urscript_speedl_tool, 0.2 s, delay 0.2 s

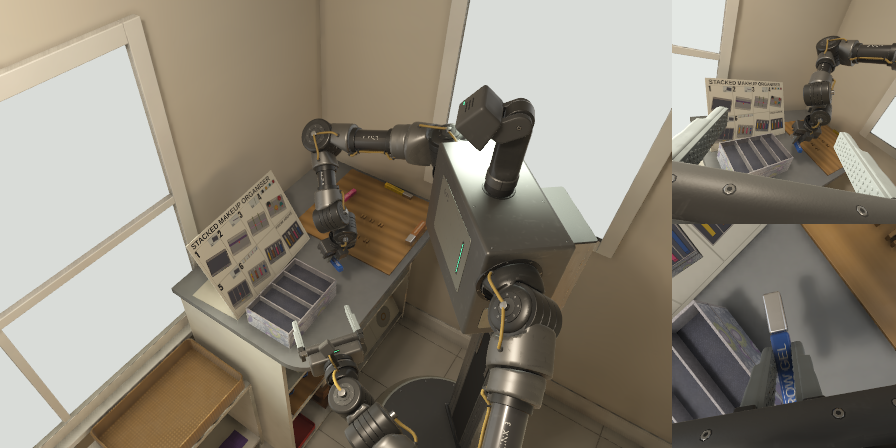R -12 1269 1129, -19 94 27, 86 3 50, 17. L -28 955 665, -29 7 95, 95 -8 30, 110. Base. Camera 1381, 0 70 71, 100 0 0

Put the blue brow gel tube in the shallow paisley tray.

speedl(in_tool([0.016, -0.142, 0.018, 0.20, 0.19, -0.68]), a=5) # right
rq_move(236) # right
speedl(in_tool([0.000, 0.000, 0.000, 0.00, 0.00, 0.00]), a=5) # left
rq_move(0) # left
set_base([0.000, 0.000, 0.00])
